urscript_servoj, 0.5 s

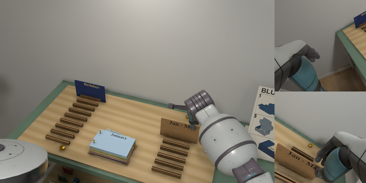R joints 147 78 -99 111 70 -68 46, 747 -456 130, 8 -1 -100, 99 -14 8, 14, tips 21 41 153, 34 75 155, 9 75 155. L joints 87 73 -9 113 77 -101 25, 632 493 243, 0 0 -100, -100 0 0, 119, tips 21 13 152, 30 -130 154, 6 -130 154. Torso joints 277. Base. Camera -190 -407 985, 78 16 -61, 21 -98 1
servoj([2.5645, 1.3553, -1.7245, 1.9407, 1.2132, -1.1889, 0.7968]) # right
rq_move(224) # right
set_thumb([0.021, 0.041, 0.153]) # right
set_index([0.034, 0.075, 0.155]) # right
set_middle([0.009, 0.075, 0.155]) # right
servoj([1.5143, 1.2740, -0.1585, 1.9729, 1.3357, -1.7596, 0.4381]) # left
rq_move(0) # left
set_thumb([0.021, 0.013, 0.152]) # left
set_index([0.030, -0.130, 0.154]) # left
set_middle([0.006, -0.130, 0.154]) # left
set_torso([0.277])
set_base([0.000, 0.000, 0.0000])

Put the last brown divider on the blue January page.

servoj([2.5451, 1.3602, -1.7274, 1.9467, 1.1970, -1.1712, 0.8064]) # right
rq_move(232) # right
set_thumb([0.022, 0.043, 0.153]) # right
set_index([0.034, 0.072, 0.155]) # right
set_middle([0.009, 0.072, 0.155]) # right
set_base([0.000, 0.000, 0.0001])
